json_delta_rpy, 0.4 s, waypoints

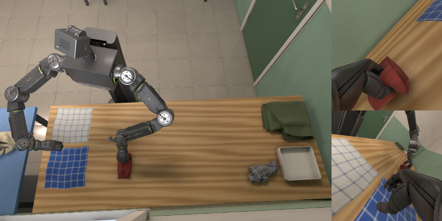R 485 -203 874, -5 13 -99, -34 93 14, 35, tips 12 16 105, 18 63 105, 3 63 105, -11 64 102, -23 65 92. L 463 217 825, -4 -1 -100, -98 -17 4, 10, tips 13 -29 104, 17 -53 105, 3 -51 104, -11 -49 102, -23 -50 92. Base. Camera 646 539 2217, -37 -8 -92, -20 98 0

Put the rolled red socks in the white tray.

{"right": {"position": {"x": 0.0, "y": 0.4, "z": 0.5}, "rotation": {"roll": 0.0, "pitch": 0.0, "yaw": -0.3}, "thumb": {"thumb_x": 0.1, "thumb_y": -0.1, "thumb_z": 0.0}, "index": {"index_x": 0.0, "index_y": 0.2, "index_z": 0.0}, "middle": {"middle_x": 0.0, "middle_y": 0.1, "middle_z": 0.0}, "ring": {"ring_x": 0.0, "ring_y": 0.1, "ring_z": 0.0}, "little": {"little_x": 0.0, "little_y": 0.2, "little_z": 0.0}}, "left": {"position": {"x": 14.4, "y": 3.0, "z": 2.3}, "rotation": {"roll": -3.1, "pitch": 16.3, "yaw": 0.6}, "grip": 0.00, "thumb": {"thumb_x": 0.2, "thumb_y": -9.2, "thumb_z": -3.1}, "index": {"index_x": 0.1, "index_y": 6.2, "index_z": -1.6}, "middle": {"middle_x": 0.0, "middle_y": 3.1, "middle_z": 0.0}, "ring": {"ring_x": 0.1, "ring_y": 2.3, "ring_z": 0.3}, "little": {"little_x": 0.0, "little_y": 0.8, "little_z": 0.0}}, "base": {"forward": 0.1, "left": 0.0, "turn_left": 0.0}}
